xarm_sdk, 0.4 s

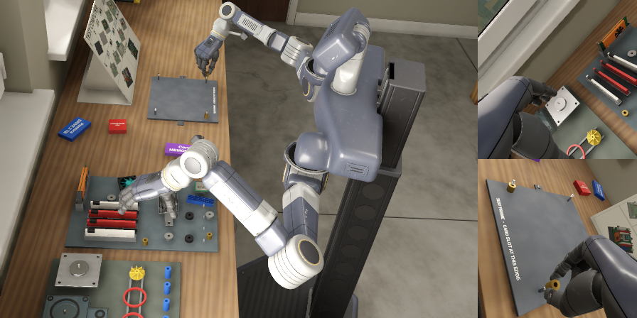R 501 -507 56, 1 1 -100, 51 86 1, 3, tips 16 33 124, 16 57 125, 7 45 63, -10 43 56, -22 42 51. L 431 397 248, 0 0 -100, -100 0 0, 96, tips 15 12 123, 21 -106 124, 4 -106 125, -13 -107 122, -28 -104 102. Base. Camera 137 1336 1293, 8 -75 -66, -97 -20 11
right.set_servo_cartesian([500.9, -507.3, 55.9, 179.3, 0.3, 149.3])
right.set_gripper_position(23)
right.move_thumb(15.7, 33.4, 124.2)
right.move_index(16.4, 57.3, 125.4)
right.move_middle(6.7, 44.8, 63.1)
right.move_ring(-10.1, 42.6, 56.1)
right.move_little(-22.1, 42.2, 51.1)
left.set_servo_cartesian([430.5, 396.8, 247.9, 179.8, 0.0, -90.0])
left.set_gripper_position(850)
left.move_thumb(15.0, 12.0, 123.1)
left.move_index(21.1, -105.7, 124.2)
left.move_middle(4.0, -106.2, 125.3)
left.move_ring(-12.5, -106.9, 121.5)
left.move_little(-28.1, -104.4, 102.2)
base.move(0.0, 0.0, 0.0)

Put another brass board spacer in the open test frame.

right.set_servo_cartesian([501.7, -507.6, 45.9, 179.4, 0.4, 149.3])
right.set_gripper_position(4)
right.move_thumb(17.4, 45.2, 121.0)
right.move_index(18.1, 46.4, 121.4)
right.move_ring(-10.3, 42.8, 56.0)
right.move_little(-21.8, 42.2, 51.1)
left.set_servo_cartesian([430.6, 397.0, 247.8, 179.8, -0.1, -90.0])
base.move(-0.1, 0.0, 0.0)
